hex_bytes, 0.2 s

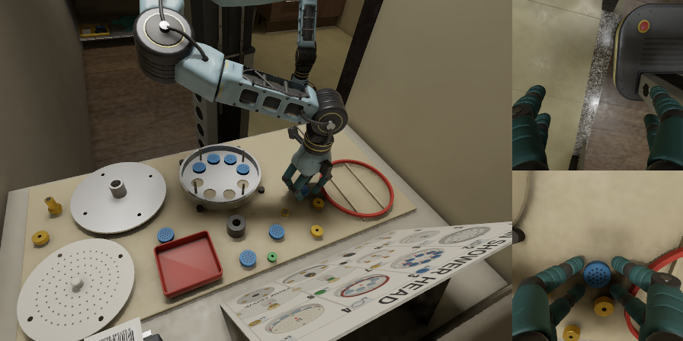R 158 528 448, 0 100 0, 86 0 50, 29, tips 18 -22 131, 19 23 131, -19 23 131, -19 -23 131. L 233 719 1095, 0 100 0, -80 0 -59, 112, tips 19 66 131, 19 -66 131, -19 -66 131, -19 66 131. Base. Camera 1358, 6 73 68, 100 -8 0

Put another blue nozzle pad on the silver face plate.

7FA80380E800800800EB880084D8008007A68008007B380080084D800800800800800800800000800800800800800800800800800800800800800800800
